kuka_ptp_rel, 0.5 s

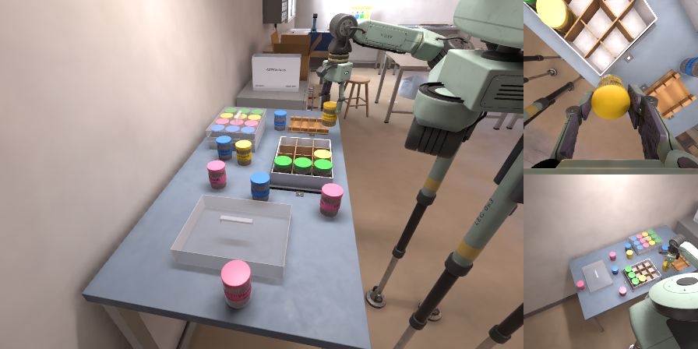R joints 113 107 -65 122 -62 101 -31, 470 -260 176, 0 0 -100, 73 -69 0, 54. Torso joints 598. Base. Camera 526 656 506, 18 -80 -58, -98 -21 -1

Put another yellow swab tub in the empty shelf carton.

PTP_REL {A1 -14.88, A2 3.93, A3 0.66, A4 4.53, A5 3.95, A6 -4.51, A7 19.50}
GRIP(52.3)
